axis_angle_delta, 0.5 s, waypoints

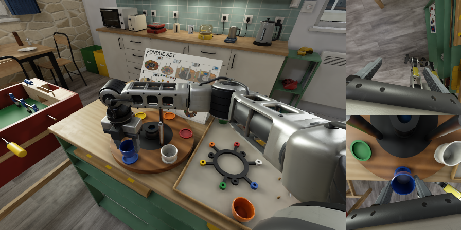R 505 -133 86, 0 -1 -100, -75 -67 1, 55. L 330 330 286, 0 0 -100, 0 -100 0, 110. Base. Head -34 37. Camera 112 -48 506, 66 -45 -61, -56 -83 0

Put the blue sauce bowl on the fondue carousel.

right position: 0.0 0.1 -1.4; rotation: 0.50 -0.85 0.18 0.5; gripper: 4.6
left position: 0.0 0.0 0.0
base: 0.0 0.0 0.0
